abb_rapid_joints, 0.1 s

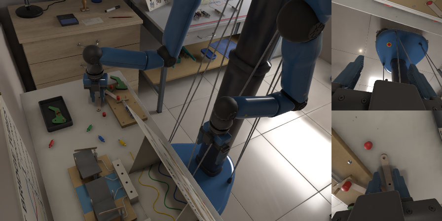R joints 11 5 103 0 -108 -74, 452 -290 45, -1 0 -100, 89 -46 0, 28. L joints -10 -34 139 0 -105 10, 223 190 70, 0 0 -100, 0 -100 0, 94. Torso joints 725. Base. Camera 750 521 838, -46 -54 -71, -82 57 10
T_ROB_R: MoveAbsJ [11.1,4.5,102.7,-0.3,-107.6,-73.8], vmax, fine, tool0;
T_ROB_R: g_MoveTo 28.0;
T_ROB_L: MoveAbsJ [-10.3,-33.9,139.0,0.0,-105.0,10.3], vmax, fine, tool0;
T_ROB_L: g_MoveTo 94.0;
Set_torso [724.7];
Set_base [0.0,0.0,0.0];

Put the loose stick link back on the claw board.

T_ROB_R: MoveAbsJ [11.3,4.2,103.0,0.1,-107.1,-73.8], vmax, fine, tool0;
T_ROB_L: MoveAbsJ [-10.3,-33.9,138.9,0.0,-105.1,10.3], vmax, fine, tool0;
